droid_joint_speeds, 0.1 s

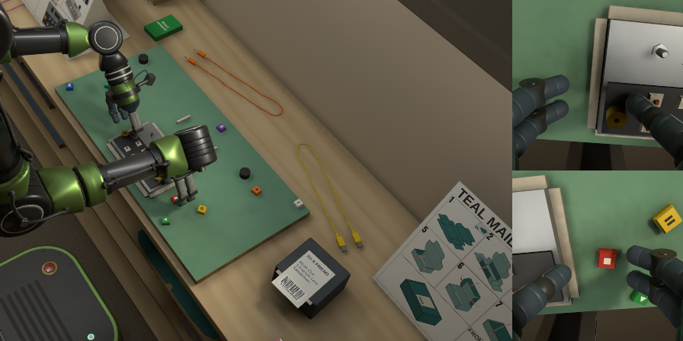R joints 5 -6 92 40 -90 83, 413 -179 59, 0 0 -100, 0 -100 0, 45, tips 0 -31 145, 12 32 146, -12 32 146. L joints -18 -4 89 39 -74 101, 416 40 58, 0 0 -100, 0 -100 0, 47, tips 0 33 146, 12 -31 147, -12 -32 147. Torso joints 804. Base. Camera -6 -851 1215, 42 42 -80, 80 -60 10

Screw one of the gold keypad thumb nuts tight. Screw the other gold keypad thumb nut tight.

[-0.03, -0.21, 0.20, 0.00, 0.02, 0.02, 0.62, 0.000, 0.000, 0.000, 0.000, 0.000, 0.000, 0.000, 0.000, 0.000, 0.00, 0.01, -0.01, 0.00, 0.00, 0.00, 0.62, 0.000, 0.000, 0.000, 0.000, 0.000, 0.000, 0.000, 0.000, 0.000, 0.000, 0.000, 0.000, 0.00]
